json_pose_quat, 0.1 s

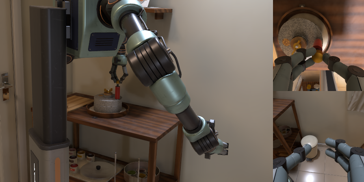R 356 -411 988, 72 51 -47, 61 -79 7, 27, tips 0 -22 145, 12 21 147, -12 21 146. L 406 392 1056, -1 2 -100, 42 -91 -3, 12, tips 0 15 144, 12 -13 146, -12 -14 146. Base. Camera -490 -1220 1490, 52 82 -26, 85 -52 5
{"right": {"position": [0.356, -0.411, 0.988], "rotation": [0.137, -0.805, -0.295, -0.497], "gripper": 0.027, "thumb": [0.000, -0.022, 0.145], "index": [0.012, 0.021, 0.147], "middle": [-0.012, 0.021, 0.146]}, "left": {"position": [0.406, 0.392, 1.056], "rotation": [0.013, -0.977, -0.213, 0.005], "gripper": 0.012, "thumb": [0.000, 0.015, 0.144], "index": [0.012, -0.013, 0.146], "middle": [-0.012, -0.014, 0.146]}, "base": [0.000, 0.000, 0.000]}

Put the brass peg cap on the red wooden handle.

{"right": {"thumb": [0.000, -0.022, 0.146], "index": [0.012, 0.021, 0.146], "middle": [-0.012, 0.022, 0.146]}, "left": {"position": [0.406, 0.392, 1.053], "gripper": 0.000, "thumb": [0.000, -0.008, 0.132], "index": [0.012, 0.005, 0.138], "middle": [-0.012, 0.006, 0.137]}}
